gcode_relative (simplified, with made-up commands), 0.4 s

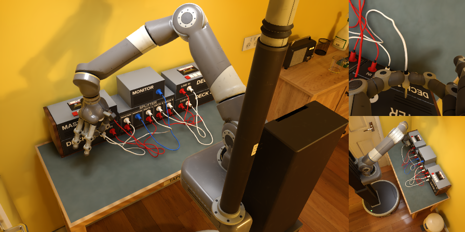R 548 287 148, 2 -4 -100, -38 93 -5, 5, tips 0 -16 157, 30 98 176, 0 12 159, -30 98 175. Camera -363 570 996, 63 -45 -63, -55 -83 4

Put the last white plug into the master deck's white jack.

G91 G1 X14.3 Y-37.7 Z7.0 A-2.5 B-0.9 C-19.4 S0.0
